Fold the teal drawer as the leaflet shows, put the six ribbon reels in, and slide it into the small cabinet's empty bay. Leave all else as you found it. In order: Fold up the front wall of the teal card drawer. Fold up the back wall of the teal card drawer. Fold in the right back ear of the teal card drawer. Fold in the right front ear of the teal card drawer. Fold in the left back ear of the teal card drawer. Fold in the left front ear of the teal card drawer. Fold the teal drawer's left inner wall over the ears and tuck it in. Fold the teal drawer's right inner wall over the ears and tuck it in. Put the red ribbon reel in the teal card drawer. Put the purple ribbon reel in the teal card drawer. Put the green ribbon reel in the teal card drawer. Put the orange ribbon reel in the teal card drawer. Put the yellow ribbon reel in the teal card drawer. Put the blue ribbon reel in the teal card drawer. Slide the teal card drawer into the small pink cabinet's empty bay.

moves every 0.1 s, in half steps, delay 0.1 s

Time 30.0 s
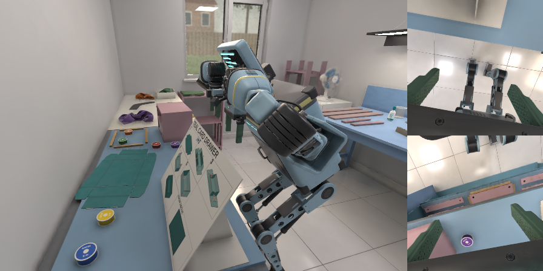C522 R511573498500600499521499402110e501540572 L526576427500600499479501598110e544542356

hold
R500494500e489512492 L500494500e494504501
R500482500e473526480 L502482500e487504504
R500468500500500502500e466526470 L500468500e485496506
R500454500e469518465 L500454500e485486508
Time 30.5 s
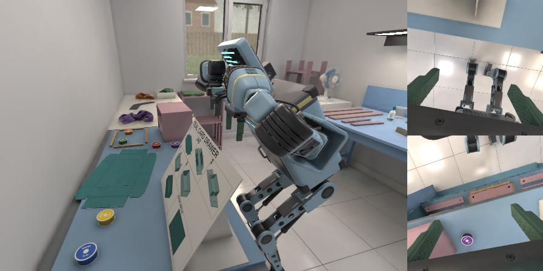C522 R511569498500600499520499402110e496544568 L526572427500600499479500598110e542542357

R500452500e477504468 L502452500e489478508
R500456500e489488480 L502456500e493474507
R500458500e499472492 L500458500500500502500e495472505
R500458500e504460499 L500456500e497470506
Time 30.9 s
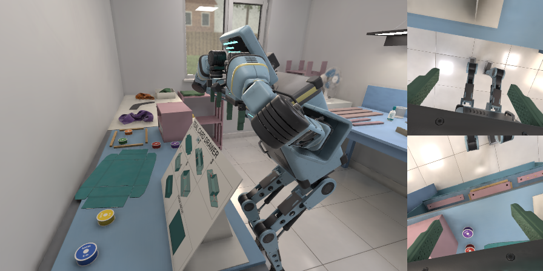C522 R512560498500600499520499402110e493543563 L527563427500600499479500598110e541538358

R500458500e508458503 L500458500500500500500e497470506
R500462500e508460503 L498462500e495474505
R498468500e505464505 L498470500e495478503
R498480500e505474505 L498482500500500498500e496486501
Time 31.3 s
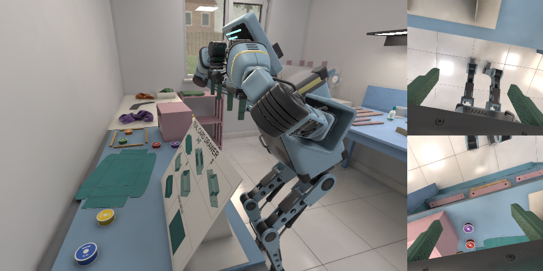C522 R511551498499600499521499402110e494534563 L526554427499600499479500598110e540531359

R500496500500500498500 Le496500501
hold
hold
hold
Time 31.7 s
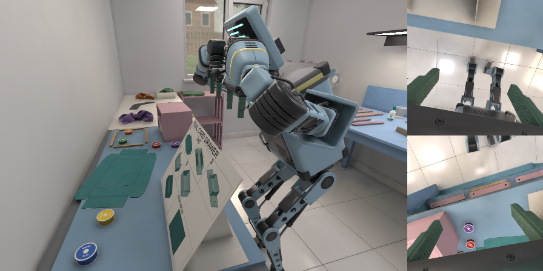C522 R511550498501600499520499402110e495532564 L526553427500600499479501598110e539530359

hold
hold
B500497502
L500500500 B500494505
B500490508
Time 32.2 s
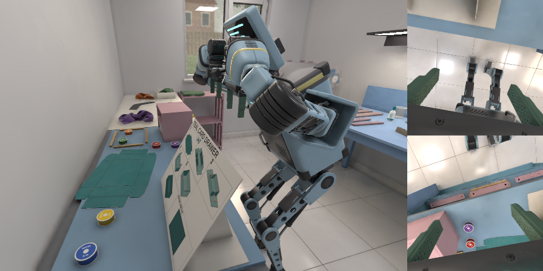C522 R511549498500600499521499402110e494532564 L526552427500600500478500598110e540530360

B500486510
B501483512
B501480515
R498500500 B501477518
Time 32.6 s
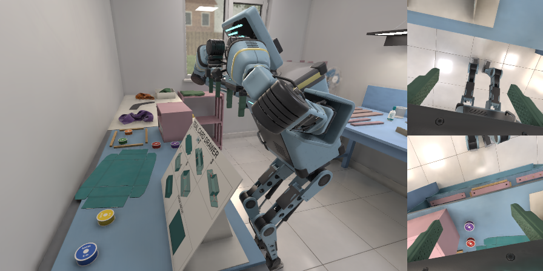C522 R509549501500600499524499403110e491532567 L527552431500600499476501597110e541530363

B500475520
B500472521
B501469523
B502468525
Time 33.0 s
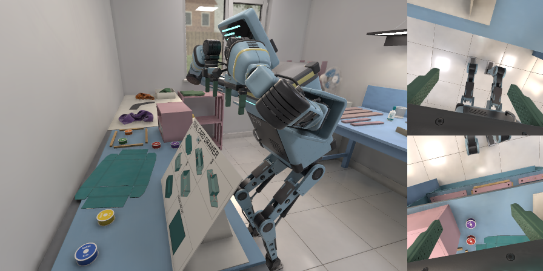C522 R506549506500600499529499404110e483532571 L527552437500600500470500595110e546530371

B501466526
B501464527
B501463528
B502463529
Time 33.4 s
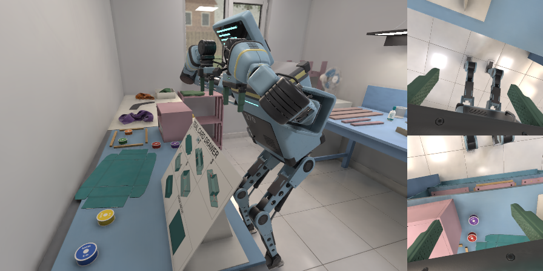C522 R500549513500600499537499407110e472532575 L527553446500600500462500593110e551530381

B502462529
B501462529
B501463529
B501463528
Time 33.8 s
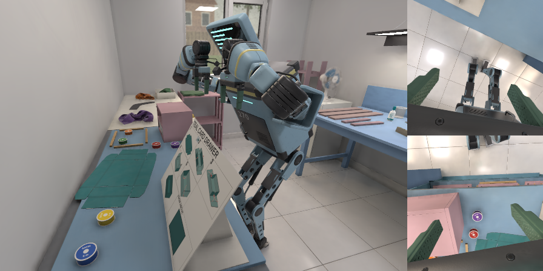C522 R493549520501600499545499411110e460532580 L526553456500600500454500589110e556530394

B502464527
B502465526
B501467525
B501469524
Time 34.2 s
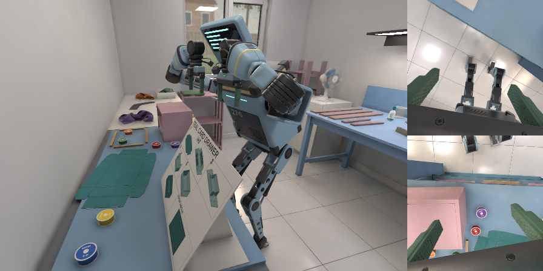C522 R485549526501600499553499415110e447532583 L524552465500600499447501585110e559530405

B501472522
B501474520
B500476518
B500479516
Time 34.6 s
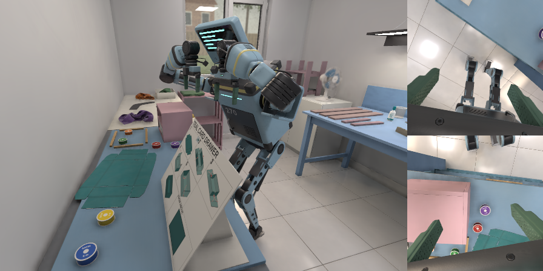C522 R479549530501600499558499419110e437532584 L522552472500600499441501581110e561530415

B500482514
B501486511
B501489508
B500493506
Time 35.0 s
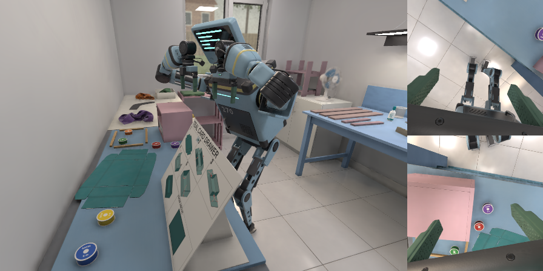C522 R475549533501600499562499422110e430532585 L520552477500600499437501578110e562530422

B500496503
hold
hold
hold
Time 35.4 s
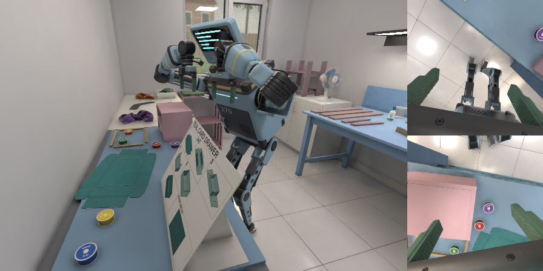C522 R474549534501600499563499422110e429532585 L520552478500600499437501577110e562530423

R489510487501512498495e501492508 L498510503500498500495
R476520475502524497488e501488516 L495522506500494500484e506498499
R467526467504530495500e503486517 L491536509500492500500e510490500
R465528463504534495494e504480515 L487544511500488500487e509488501
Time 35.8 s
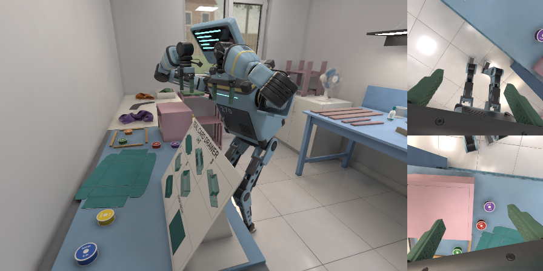C522 R472552531502600500555499417098e430530587 L519555479500600499435501576094e562530423

R465530460501536496500e505476514 L481550513500486500500e508484503
R465530463501534496493e504488505 L475554514500486500486e494490505
R464528461502534494500e499504494 L471554513500486500500
R463530459500536493494 L466552513502484501486
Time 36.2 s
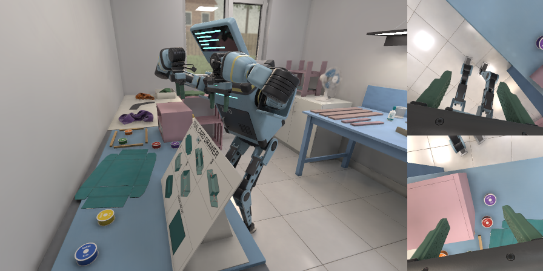C522 R464558522506600502532500405085e431527589 L515566481501600499428501569067e562527424

R463532459499536494500 L460550511502484501500
R464530461501534496493 L459548509500486500487
R464530461501536496500 L457546511500486500500
R465532460499536494494 L455544507500484500486
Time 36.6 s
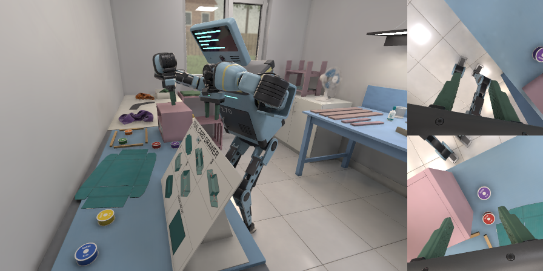C522 R454566512512599500501500400072e430531585 L506578484501600500420501559041e553533426

R465532460499534494500 L452542505500484500500
R464532461499534494494 L452540505500486503487
R464530461496536495500e499510487 L450538504500486503500
R463532459496536495496 L449536502500486500486
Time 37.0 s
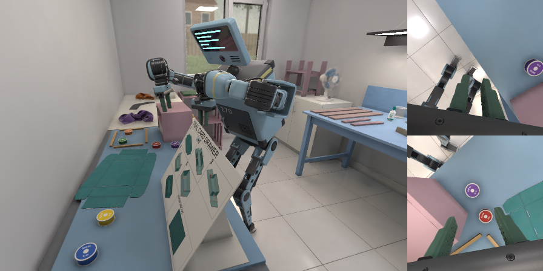C522 R446573504516599496474500403060e429535581 L495588485500600500413500550014e545538429

R462532460496536495500 L447536501500486500500
R462534460496536495500 L445536497500484500500
R462532460496534495500 L446532496499484502500
R464532461496534495500 L446530493499486502500
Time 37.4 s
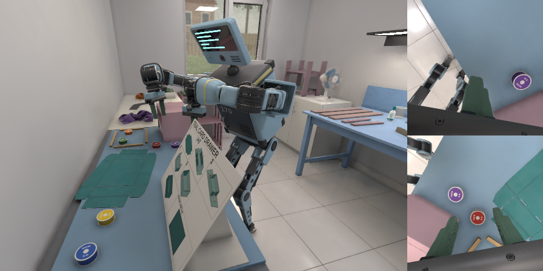C522 R438580495518598489448500414056e429539577 L483596485501600500408501539000e538542433

R463534463496536495500 L444530492502486501500
R463534463495536496500 L445530490502486501500e472512522
R464536461495534496500 L447530488499484502500
R461534462495534496500 L446526486499484502500
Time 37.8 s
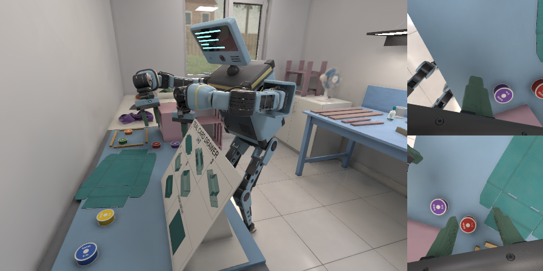C522 R429588486517597481427500431056e430543572 L471602483501600500404501529000e532545438

R461536462495536496500 L445528480500486500500
R460536463495536496500 L448528477500486500500
R461536465496536499500e506514477 L450526474499486502500
R461536465496536499500e509510477 L450524471500484503500
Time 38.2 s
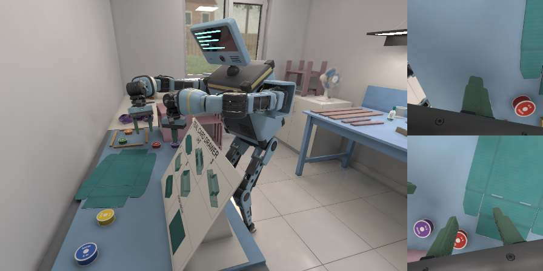C522 R422595479515596475413501451056e431547568 L460608479501600500402501519000e527549442

R461536465494534498500 L453524466502484501500
R460538466493534500500 L457524461500486500500
R460540466493536500500 L462524457499486502500
R459538468493536500500 L464522454499486502500
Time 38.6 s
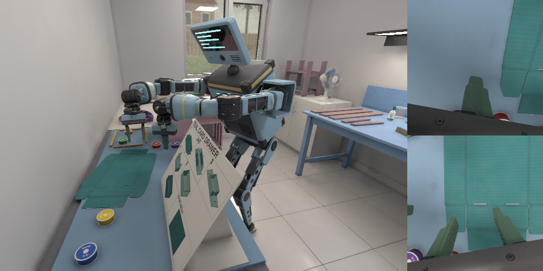C522 R413603472508594468403500476056e433550563 L450613471501600501400501507000e522553448

R466534473496530499500 L472518453500486500500
R474528478496524499500 L480516456500488500500
R487514488 L486512465499490502500
L490506476499494502500
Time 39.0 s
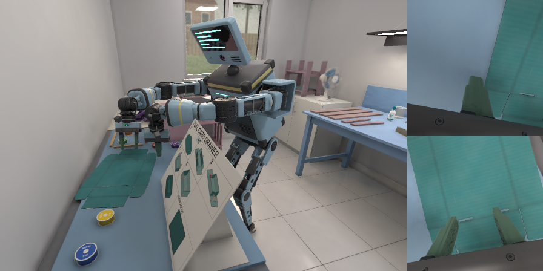C522 R405611465501593463400501500056e436555556 L443618460501600501400501496000e519557452

L497502488
hold
hold
hold
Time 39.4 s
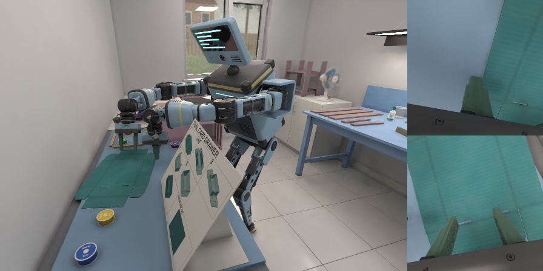C522 R405611465500593462400500500056e436555556 L443618458500600500400500494000e519557452

hold
Re500482500
Re501472498
Re503470492 L500500500500498500500
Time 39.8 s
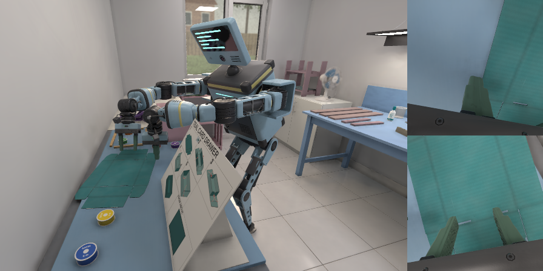C522 R405611465500593462400500500056e436554556 L443619458500600500400500494000e519557452

Re506468492
R500502500e506474492
R502502501500502500500e506478492 Le500492500
Re506478492
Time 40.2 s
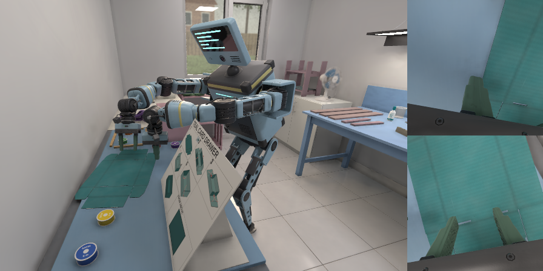C522 R405611465500593462400500500056e437547555 L443619458500600500400500493000e519557452

Re507478490
R500502500
Re503492492
hold
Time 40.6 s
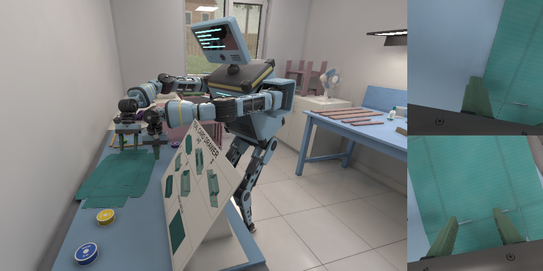C522 R405611465500593462400500501056e439543553 L442619458500600500400500493000e519556453

hold
hold
hold
R499516502 L501514498
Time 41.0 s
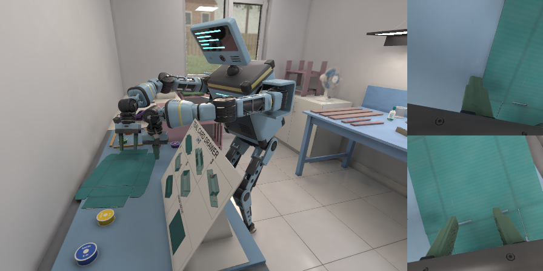C522 R405611465500593462400500501056e439542553 L443618458500600500400500493000e519556452

R496532502501500498500 L500526497
R495546504 L501532496
R496552502 L500532497
R496546502 L500528497
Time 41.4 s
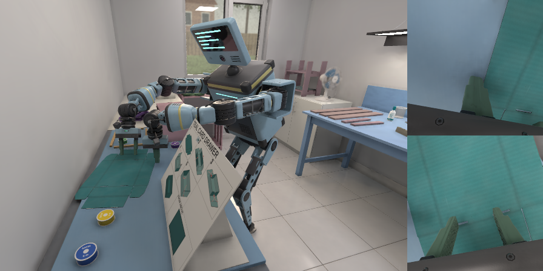C522 R404619466500593463400501500056e439547552 L443624457500600500400500493000e519559453

R497534500 L500520500
R499526502 L501512498
R500522500
R500524500
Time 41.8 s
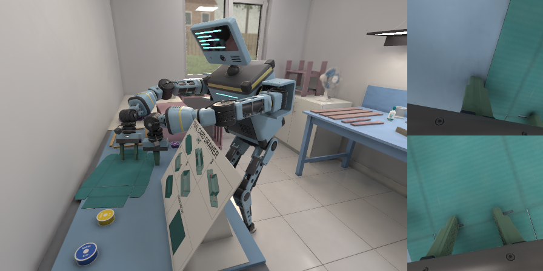C522 R403624466499592462400500501056e439552551 L442626457499600500400499493000e518561453

hold
hold
hold
R503524502504498495500 L490508500
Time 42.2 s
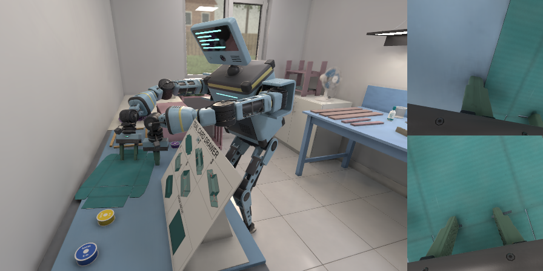C522 R403624466498592462400498501056e439552551 L442626457499600500400499493000e518561453

R503526502 L483504500
L483498500
R504526501 L490490500
L491478499499500504500
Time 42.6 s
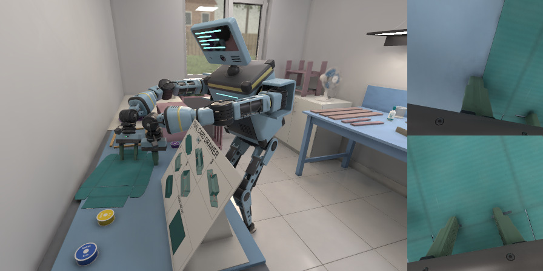C522 R403624466499593462400499500056e439552551 L441626457500600500400500493000e516561457

L486472499500500507500
L478470499500500510500
L471466499499502514500
L466466500499502519500
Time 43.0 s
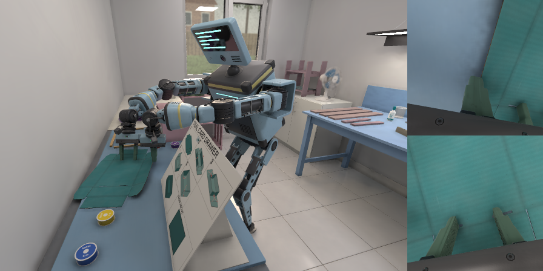C522 R403624466498593462400498501056e439552551 L437619457493600499400493494000e517558455

L464474496500500520500
L460482493501500523500
L459488495500500524500
L464496496499498522500e507494490
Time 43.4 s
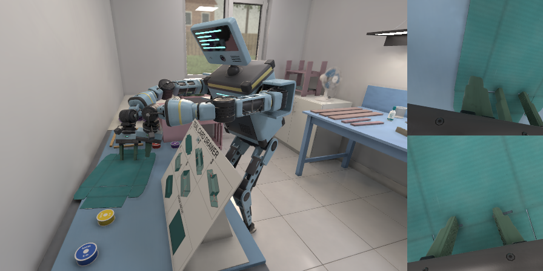C522 R403625466498593462400498501056e439552551 L430614457479598499402479494000e518556454

L472498497498498516520
L499488502500500497500
L526482504502502480530
L538492505502500474500
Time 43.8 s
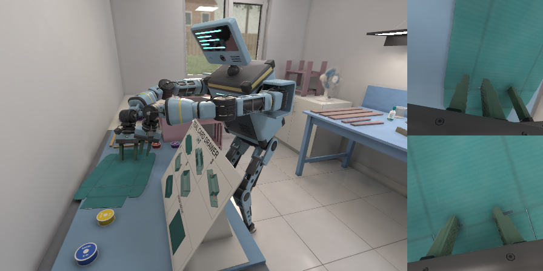C522 R403625466498593462400498501056e439552551 L428612457475597498404475494027e518555453

L536508504501500478500
L520510502502500487500
L506506499
hold
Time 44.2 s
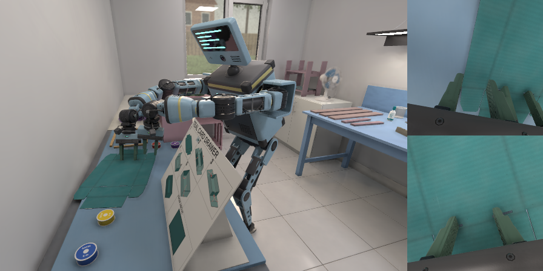C522 R403625466498593462400498501056e439552551 L435612458487599500401487493038e518554454

hold
hold
hold
L495506496
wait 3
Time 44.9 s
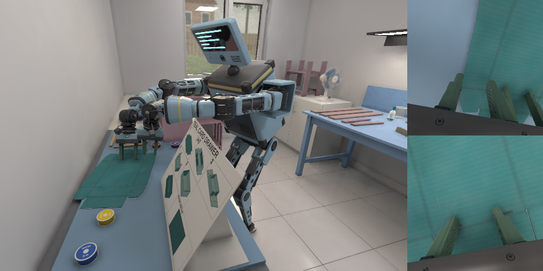C522 R403625466498593462400498501056e439552551 L434613458487599500401487493038e517554454

R506532502 L506514499499500494488
R506536502 L517526497500500490470
R506538502 L526540499502500487500
L530548497502500484483
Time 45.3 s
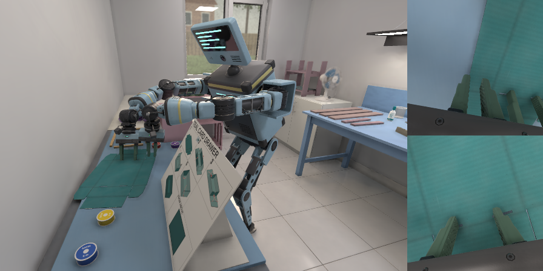C522 R403625466498592462400498501056e439552551 L437616458492600499401492493010e517555455

L522546496501502488500
L511536498500500493500
L502530497
L495526496
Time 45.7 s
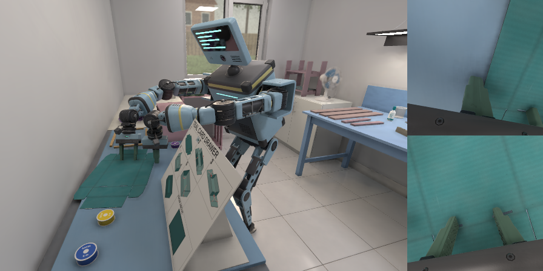C522 R403625466498592462400498501056e439552551 L442624458500600500400500493000e518560454

L485518497
L478508496
L480508498
hold
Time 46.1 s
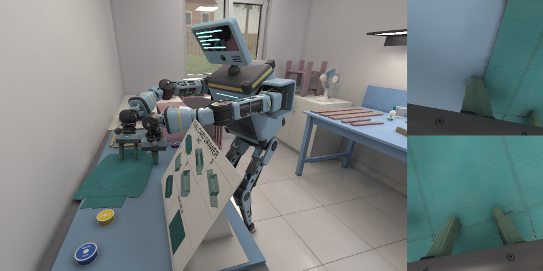C522 R403625466498592462400498501056e439552551 L440626458500600500400500493000e516562458

hold
L490506497
L487504498
L485500497
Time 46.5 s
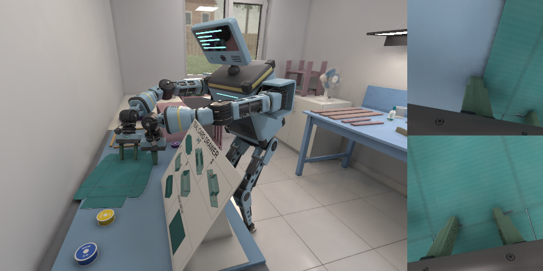C522 R403625466498592462400498501056e439552551 L440626457501600500400501493000e515562459

L485492497
L484484498500500507500
L480478500500500510500
L476474500501502513500
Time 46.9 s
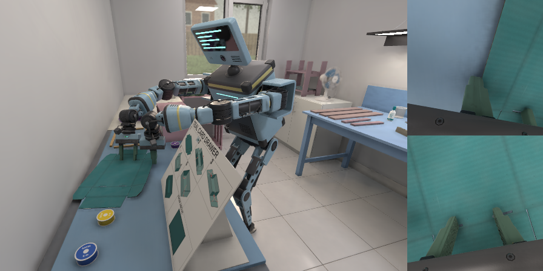C522 R402625466498592462400498501056e439552551 L439624457499600500400499493000e515561459

L468472499501500516500
L462472497500500520500e505478486
L457476498498500523500
L455484497498500523500
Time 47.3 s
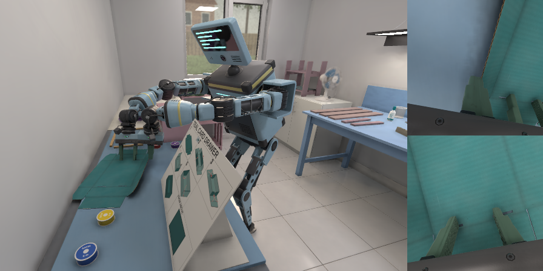C522 R402625466498592461400498501056e439553551 L433616457485599499401485494000e517556456

L455490497499500522500
L459492495499500522500
L468496497500500517520
L497488498502498501500
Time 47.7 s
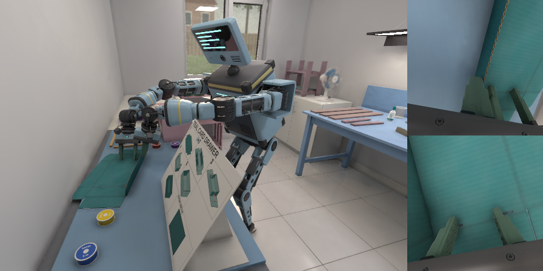C522 R402625466497592462400498501056e439552551 L426614457471596498404471494002e517557455

L524478500501498481536
L535490503502500474500
L535510506502502477500
L523512499502500487500
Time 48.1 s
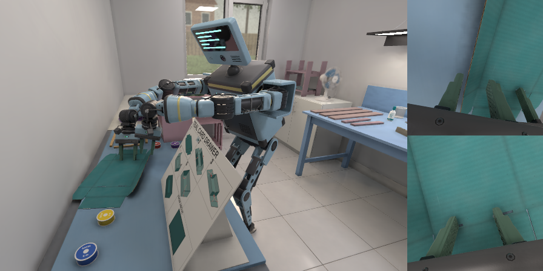C522 R402625466498592461400498501056e439552551 L432612458484599499402484494038e517554456

hold
hold
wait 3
L497506498
hold
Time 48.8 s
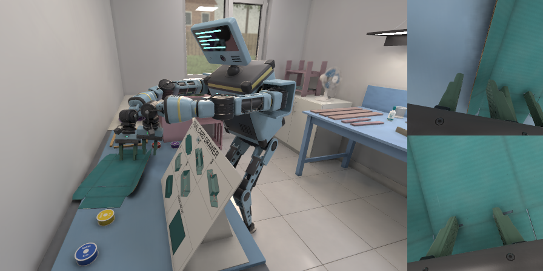C522 R402625466497592462400498501056e439552551 L434612458487599499401487493038e517555455

hold
hold
L491520496499502502497
L484536495500502503490
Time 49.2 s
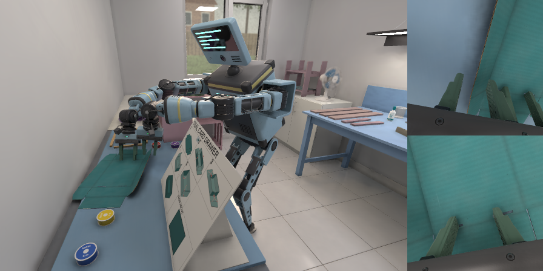C522 R402625466497592462400498501056e439552551 L433614457487599499401487494037e517555456

L480540498501500506500
L476532495499500512484
L472524494497500518500
L469514495499500522486
